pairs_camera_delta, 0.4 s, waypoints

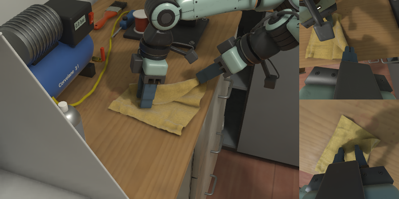R -13 -4 834, -17 81 56, -21 -59 78, 32. L 132 -58 830, -63 36 68, 56 -39 73, 2. Camera 541, -2 -77 -63

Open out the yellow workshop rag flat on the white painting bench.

R: position x=-2 y=-4 z=+6 rotation rx=+0.0 ry=+0.2 rz=+0.9 grip=-14 | L: position x=-1 y=+0 z=+0 rotation rx=+0.4 ry=+0.1 rz=+0.3 grip=+2
